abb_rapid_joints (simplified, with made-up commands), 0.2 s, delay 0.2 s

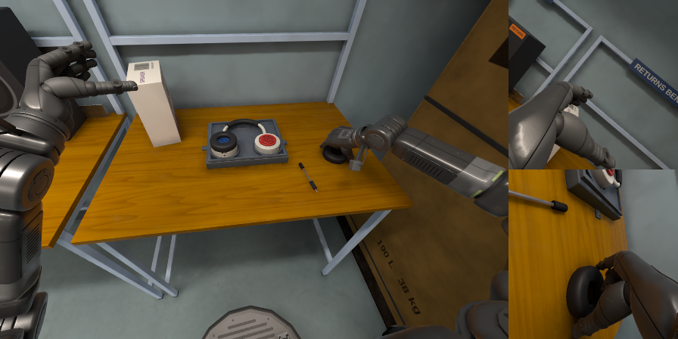R joints 55 71 -55 97 60 -47 -16, 549 -426 18, 27 -37 -89, 80 60 0, 69, tips 15 -10 124, 15 104 124, 7 44 74, -10 40 66, -22 39 59. L joints 42 30 -14 134 13 -60 105, 514 149 356, 66 -75 -1, -72 -62 -31, 96, tips 15 12 123, 21 -106 124, 4 -106 125, -13 -107 122, -28 -104 102. Torso joints 261. Base. Camera 106 -19 489, 66 -16 -74, -22 -98 1
T_ROB_R: MoveAbsJ [54.6,70.6,-54.9,97.4,60.5,-47.1,-16.1], v10, fine, tool0;
T_ROB_R: g_MoveTo 68.9;
T_ROB_R: Set_thumb [15.0,-10.0,123.5];
T_ROB_R: Set_index [15.2,103.9,124.3];
T_ROB_R: Set_middle [6.5,43.7,74.0];
T_ROB_R: Set_ring [-9.8,40.3,65.7];
T_ROB_R: Set_little [-21.6,38.9,59.2];
T_ROB_L: MoveAbsJ [41.6,29.6,-14.2,133.6,12.6,-60.5,104.6], v10, fine, tool0;
T_ROB_L: g_MoveTo 96.0;
T_ROB_L: Set_thumb [15.0,12.0,123.1];
T_ROB_L: Set_index [21.1,-105.6,124.2];
T_ROB_L: Set_middle [4.0,-106.2,125.3];
T_ROB_L: Set_ring [-12.6,-106.9,121.5];
T_ROB_L: Set_little [-28.2,-104.4,102.2];
Set_torso [260.6];
Set_base [0.0,0.0,0.0];

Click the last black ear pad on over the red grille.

T_ROB_R: g_MoveTo 40.0;
T_ROB_R: Set_thumb [15.2,4.4,122.5];
T_ROB_R: Set_index [15.2,90.4,124.8];
T_ROB_R: Set_middle [6.5,43.8,73.9];
T_ROB_R: Set_ring [-9.9,40.4,65.4];
T_ROB_R: Set_little [-21.3,39.1,59.1];
Set_base [0.0,-0.1,0.0];
